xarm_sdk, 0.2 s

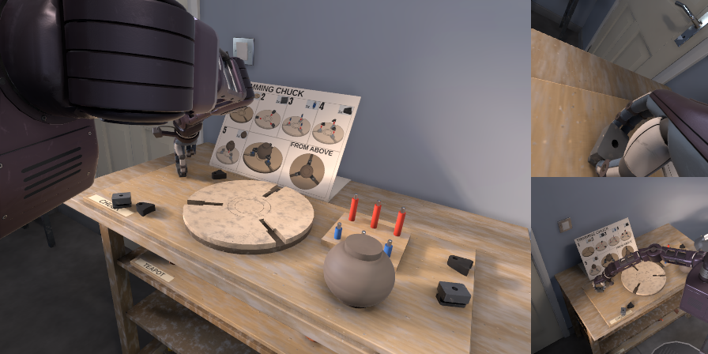R 632 85 880, 0 0 -100, 84 54 0, 34, tips 13 12 104, 20 59 105, 6 59 105, -8 34 53, -18 33 49. Base. Camera -180 -327 1239, 90 18 -40, 21 -98 5
arm.set_servo_cartesian([632.2, 84.6, 880.2, -179.9, -0.1, 122.9])
arm.set_gripper_position(363)
arm.move_thumb(13.1, 12.2, 104.4)
arm.move_index(19.9, 59.2, 105.2)
arm.move_middle(5.6, 59.3, 105.1)
arm.move_ring(-8.5, 34.0, 53.3)
arm.move_little(-17.7, 32.8, 48.5)
base.move(0.0, 0.0, 0.0)

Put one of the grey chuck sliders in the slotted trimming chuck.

arm.set_servo_cartesian([629.8, 83.3, 886.6, -179.9, -0.1, 123.9])
arm.set_gripper_position(205)
arm.move_thumb(15.1, 43.2, 95.4)
arm.move_index(17.9, 42.2, 100.2)
arm.move_middle(4.6, 43.3, 99.1)
arm.move_ring(-8.5, 34.0, 51.3)
arm.move_little(-17.1, 32.8, 47.3)
base.move(-0.1, 0.0, 0.0)
